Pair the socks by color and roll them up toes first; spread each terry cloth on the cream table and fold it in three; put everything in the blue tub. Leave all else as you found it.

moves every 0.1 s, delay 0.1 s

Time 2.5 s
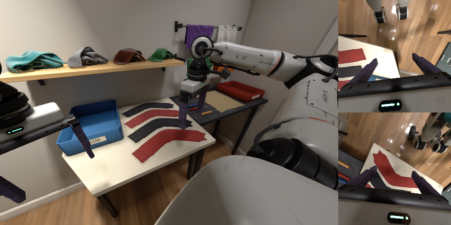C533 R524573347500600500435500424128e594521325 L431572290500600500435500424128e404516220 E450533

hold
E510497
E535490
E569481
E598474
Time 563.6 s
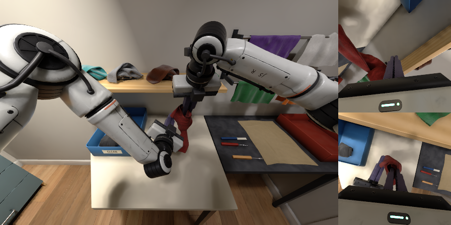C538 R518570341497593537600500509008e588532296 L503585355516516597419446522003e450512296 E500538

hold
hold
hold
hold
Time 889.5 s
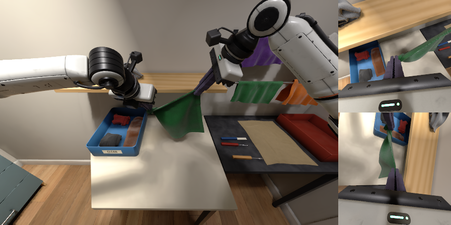C538 R526552351469585543501455589003e599539290 L479570349516577561597499475003e396521286 E500538

R490481496506504494500e488480505 L500509493506513498500
R491481496505504494500 L501509493506512497500
R490481496505504494500 L502509493505512497500
R490482496505504495500 L501509493505513497500
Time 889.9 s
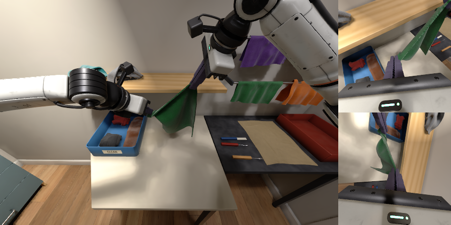C538 R521545349480584551501448585003e593530293 L480573346532570564590498457003e387526279 E500538

R491482496506504495500 L501509493505513497500
R491482496506504495500 L502509493505513497500
R490481496506505495500e486476499 L502510494505513497500
R490482497505505495500e487471496 L502510495504513497500
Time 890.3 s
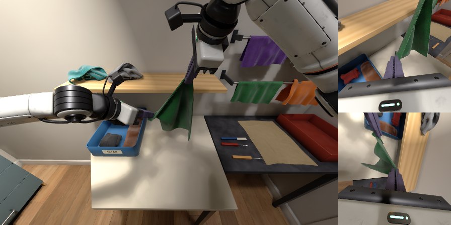C538 R516538347490581558500442581003e585524295 L482574343549561562579498439003e379532272 E500538

R490482497506505495500e487469494 L502511494504513497500
R491482497506505496500e486472494 L503511495504513497500
R491482497506505496500e484477495 L503511495504512498500
R492485498505504497500e486482496 L502511496503509499500
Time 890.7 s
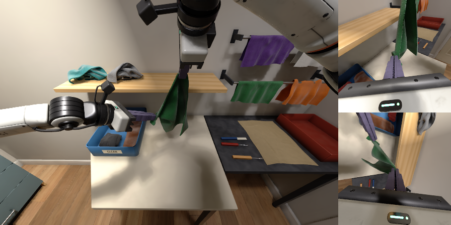C538 R510533345500578563500437578003e578511294 L485575341566551555565498424003e375536267 E500538

R495487499505503498500e492485495 L501510498502506500500
L500510500500504501500
R501492501
hold
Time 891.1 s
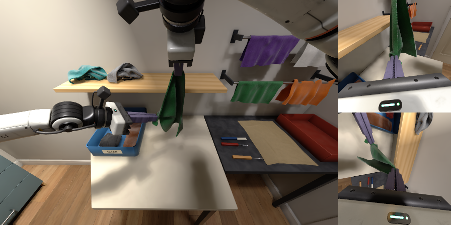C538 R507530344506575566500434575003e574506293 L486575340574544551556500417003e374537265 E500538

hold
L497510499
hold
hold
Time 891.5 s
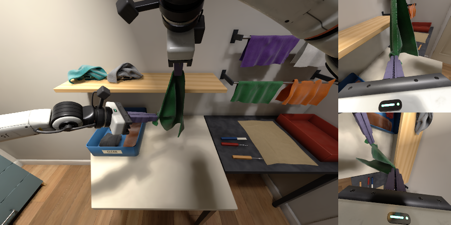C538 R507530344505575566500434575003e574506293 L486575340574544550556500417003e374537265 E500538

hold
hold
hold
hold
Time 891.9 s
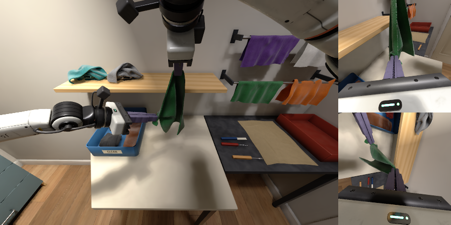C538 R507530344505575566500434575003e574506292 L486575340574544550556500417003e374537265 E500538

hold
L500500500500500500500
hold
hold
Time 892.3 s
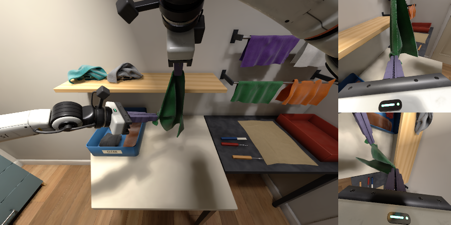C538 R507530344505575566500434575003e574506292 L487574340575543551556500417003e373537265 E500538

hold
hold
L500500500500500500500
hold
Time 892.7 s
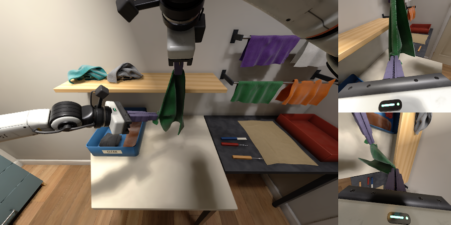C538 R507530344506575566500434575003e574506292 L487574340575542551556500417003e373537264 E500538

hold
hold
L499504500499500501534
hold
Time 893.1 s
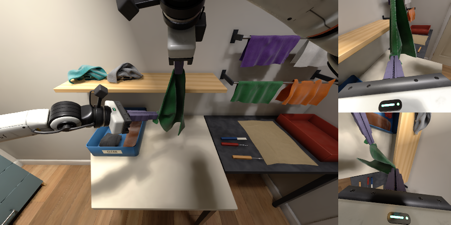C538 R508529344505574567501433574003e574506292 L487573340576541551556501417003e373537264 E500538

L499505500
hold
hold
hold
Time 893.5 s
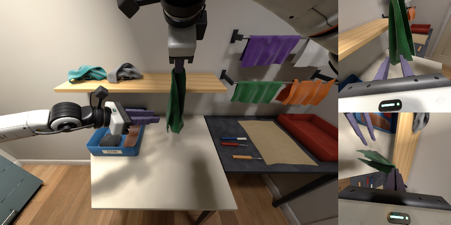C538 R508528344505574567501433574003e574505292 L487574339575542551556500417037e373537264 E500538

hold
hold
hold
hold
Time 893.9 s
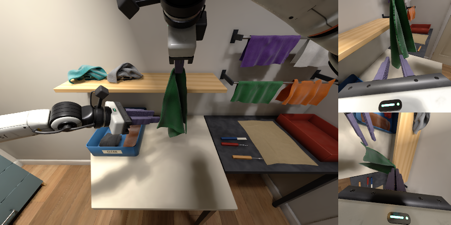C538 R508528344505574567501433574003e574505292 L487574340575542551556500417037e373537264 E500538

L495510497500503499500
L488519497501505498500
L485517499502505497500
L487510498502505496500
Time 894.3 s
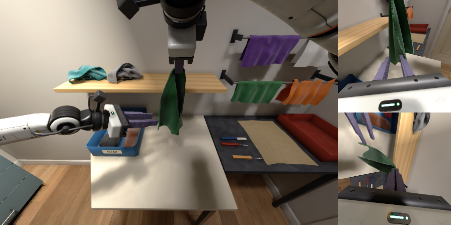C538 R508528344505574567501433574003e574506292 L484578339578541548553500415037e372538262 E500538

L488507497502506496500
L486508496503508496500
L484510495504509494500
L483511495504509492500
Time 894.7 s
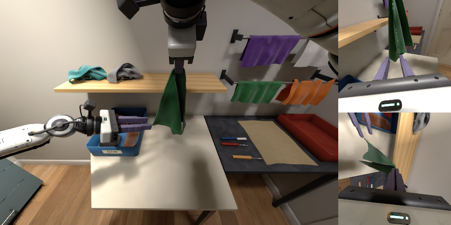C538 R508528344505574567501433574003e574506292 L478582338584534542544500410037e370549256 E500538

L485511495504509490500
L486510496504508488500
L486510497504507488500
L487510496504507487500
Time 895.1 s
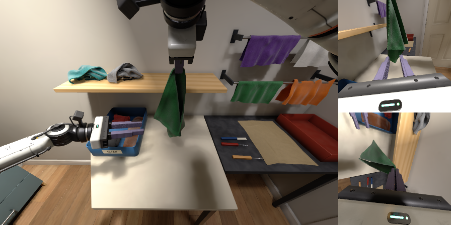C538 R508528344505574567501433574003e574506292 L471587336593519531532499405037e370560251 E500538

L487510496504507487500
L489509497504506489500
L493506498503504492500
L496504499501503495500
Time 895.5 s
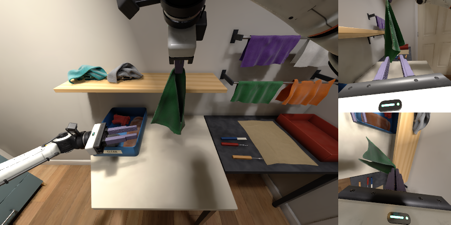C538 R508528344505574567501433574003e574506292 L465591334597500522522500403037e374570252 E500538

hold
L500500500500500500500
hold
hold
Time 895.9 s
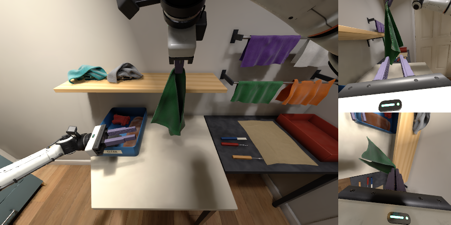C538 R508528344505574567501433574003e574505292 L464592334598495520520500402037e376573252 E500538

hold
hold
hold
hold
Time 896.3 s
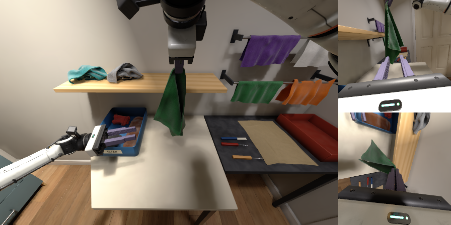C538 R508528344505574567501433574003e574505292 L464592334598495520520500402037e376573252 E500538

hold
hold
hold
hold
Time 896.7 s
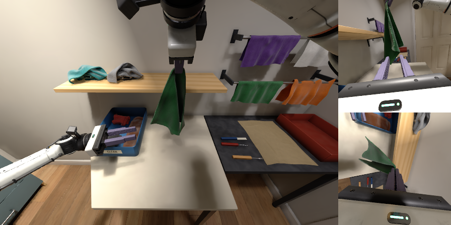C538 R508528344505574567501433574003e574506292 L464592334598495520520500402037e376573252 E500538

hold
hold
hold
hold
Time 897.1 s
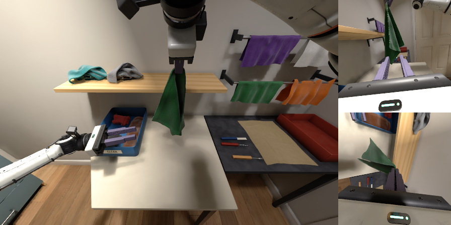C538 R508528344505574567501433574003e574506292 L464592334598495520520500402037e376573252 E500538

hold
hold
hold
hold
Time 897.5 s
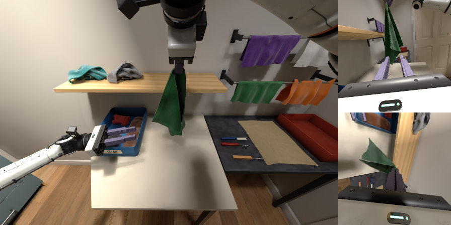C538 R508528344505574567501433574003e574506292 L464592334598495520520500402037e376573252 E500538

hold
hold
hold
hold
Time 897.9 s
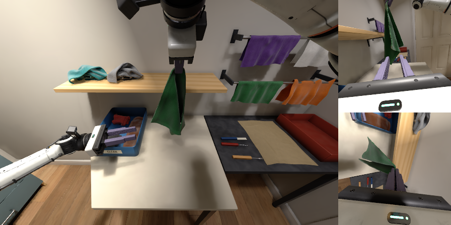C538 R508528344505574567501433574003e574506292 L464592334598495520520500402037e376573252 E500538

hold
hold
hold
hold
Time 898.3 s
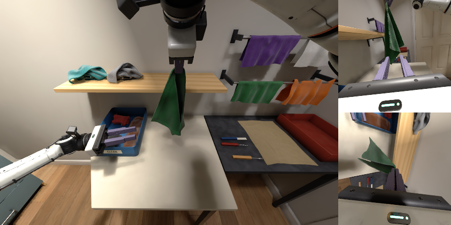C538 R508528344505574567501433574003e574506292 L464592334598495520520500402037e376573252 E500538

hold
hold
hold
hold
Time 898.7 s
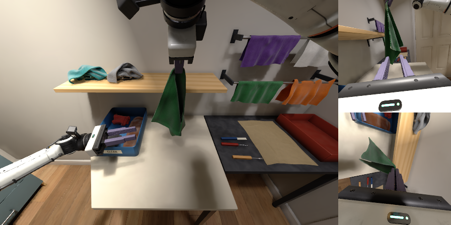C538 R508528344505574567501433574003e574506292 L464592334598495520520500402037e376573252 E500538

hold
hold
hold
hold
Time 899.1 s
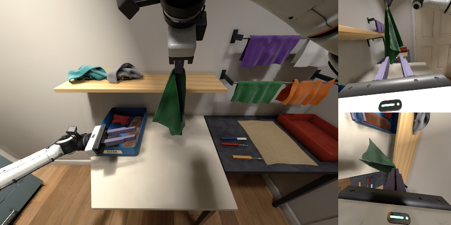C538 R508528344505574567501433574003e574506292 L464592334598495520520500402037e376573252 E500538

hold
hold
hold
hold
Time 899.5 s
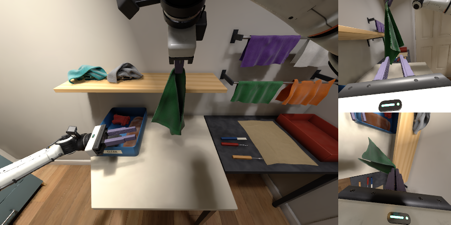C538 R508528344505574567501433574003e574506292 L464592334598495520520500402037e376573252 E500538

hold
hold
hold
hold
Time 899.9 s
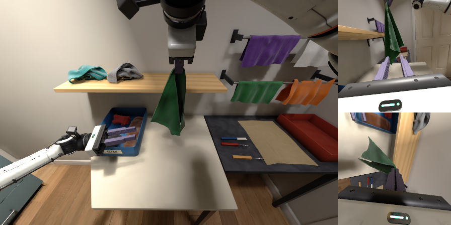C538 R508528344505574567501433574003e574506292 L464592334598495520520500402037e376573252 E500538

hold
hold
hold
hold
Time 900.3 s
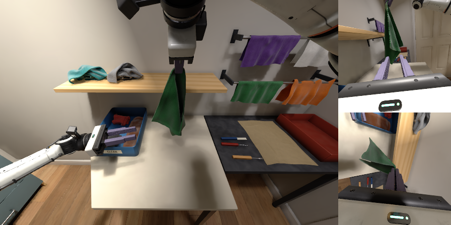C538 R508528344505574567501433574003e574506292 L464592334598495520520500402037e376573252 E500538

hold
hold
hold
hold
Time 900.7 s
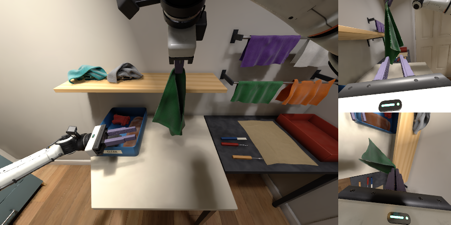C538 R508528344505574567501433574003e574506292 L464592334598495520520500402037e376573252 E500538

hold
hold
hold
hold
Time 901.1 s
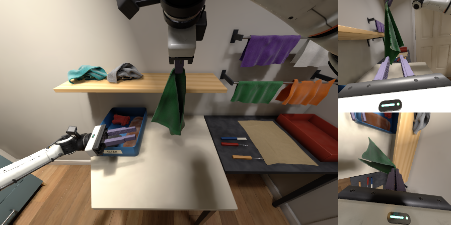C538 R508528344505574567501433574003e574506292 L464592334598495520520500402037e376573252 E500538

hold
hold
hold
hold
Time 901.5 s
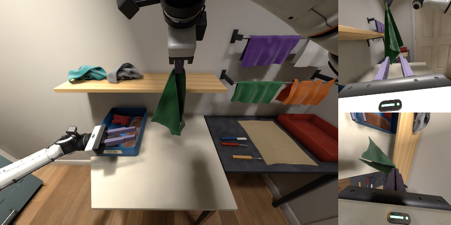C538 R508528344505574567501433574003e574506292 L464592334598495520520500402037e376573252 E500538

hold
hold
hold
hold
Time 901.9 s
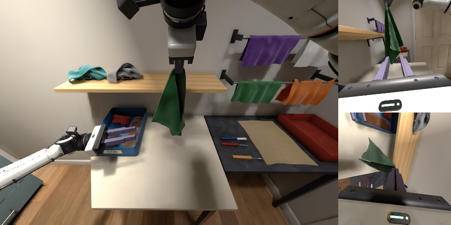C538 R508528344505574567501433574003e574506292 L464592334598495520520500402037e376573252 E500538

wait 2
L503497503500502500500
L506492506500503499500
L510488509501505498500
L513487509501507498500
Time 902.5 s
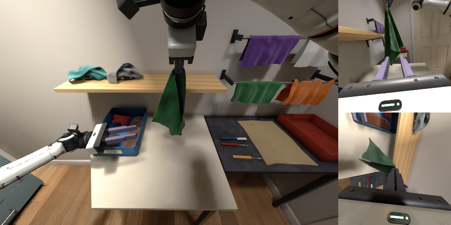C538 R508528344505574567501433574003e574506292 L465590335598494518518500402037e377573255 E500538

L515487509500507498500
L516488508500507498500
L516491506500506498500
L517493504500504499500
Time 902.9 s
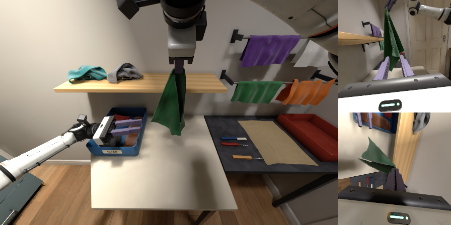C538 R508528344505574567501433574003e574505292 L472585339599491507507500400037e384574264 E500538

L519495503
L520496502
L521497501
L521498502e506500507
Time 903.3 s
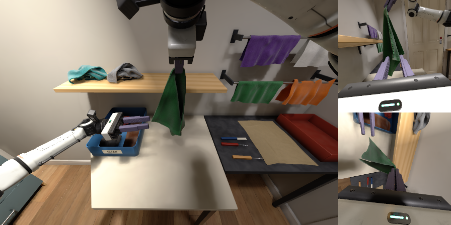C538 R508528344505574567501433574003e574505292 L480582341599490503503500400037e388575269 E500538

L518499501500500500500
L513499500
L507500500
hold
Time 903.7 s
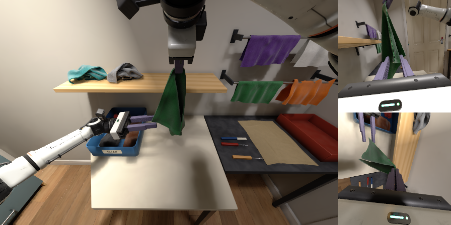C538 R508528344505574567501433574003e574505292 L488581341599490503503500400037e390576271 E500538

hold
hold
hold
hold
hold
L500500500500500500492
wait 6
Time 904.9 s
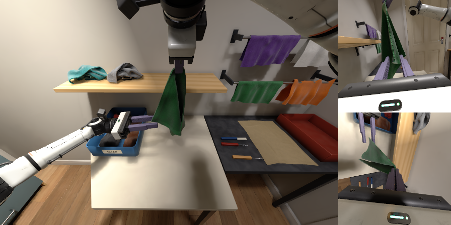C538 R508528344505574567501433574003e574505292 L488582341599490503503500400037e391576271 E500538

hold
L500500500500500500492
hold
L500500500500500500492
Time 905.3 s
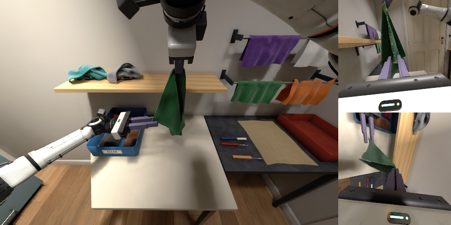C538 R508528344505574567501433574003e574505292 L488582341599490503503500400021e391576271 E500538

hold
L500500500500500500495
hold
L500500500500500500497
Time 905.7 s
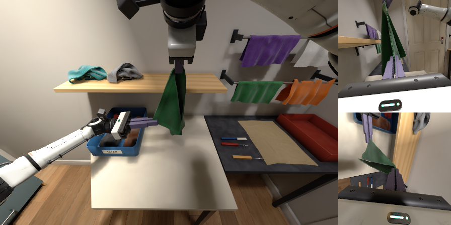C538 R508528344505574567501433574003e574505292 L488582341599490503503500400006e391576271 E500538

hold
hold
hold
R503503501499499501500 L498499501501500503500
R507506502498498503500 L495497503502499507500
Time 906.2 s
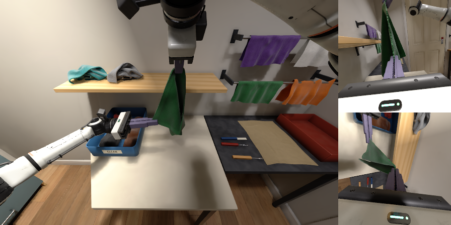C538 R508529344505574567501433574003e574505292 L488582341600490503503500400003e391576271 E500538

R512510504496497504500 L494496504503499511500
R514513505495496505500 L493495505503499514500
R514515506495495506500 L492495507503498515500
R514515506495495507500 L492495506504498515500
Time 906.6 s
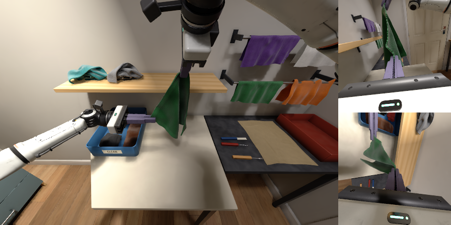C538 R513533346497578562501438578003e581510292 L485580343600508505504505400003e387569272 E500538

R514515505494496506500 L493495506504498516500
R513516505494496506500 L493495507504498516500
R513517506494496506500 L494495507503498515500
R513517506494496506500 L496495507503498515500
